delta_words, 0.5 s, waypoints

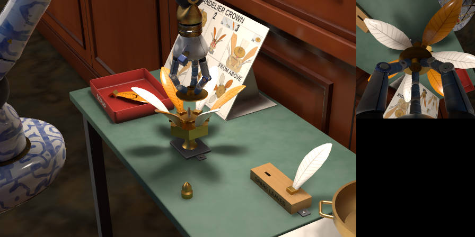R 10 690 1378, 0 100 0, -73 0 68, 22, tips 0 -18 146, 17 9 145, -17 9 146. Base. Camera 1694, -2 49 87, 100 4 0

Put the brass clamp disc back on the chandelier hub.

R left 9 down 46 away 28 ccw 1 close 15t500514493i485492491m517488490 B500500500
